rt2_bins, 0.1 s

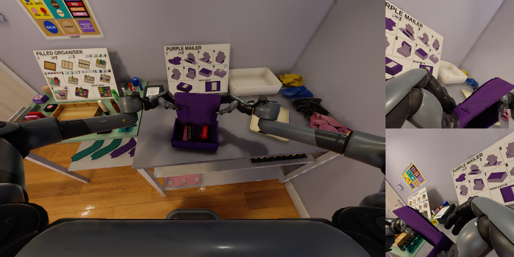R 561 -106 177, -22 92 -32, 96 26 9, 38, tips 16 19 123, 26 74 124, 6 73 125, -15 74 121. L 580 64 172, -31 -90 -32, -93 35 -7, 0, tips 16 -31 123, 23 -47 124, 6 -48 124, -13 -47 120. Base. Head 0 53. Camera 124 0 589, 61 0 -79, 0 -100 0

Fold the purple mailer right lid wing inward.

0 128 128 128 128 128 128 165 128 128 128 128 128 128 128 128 128 128 128 128 128 128 128 128 128 128 255 128 128 128 128 128 128 128 128 128 128 128 128 128 128 128 128 128
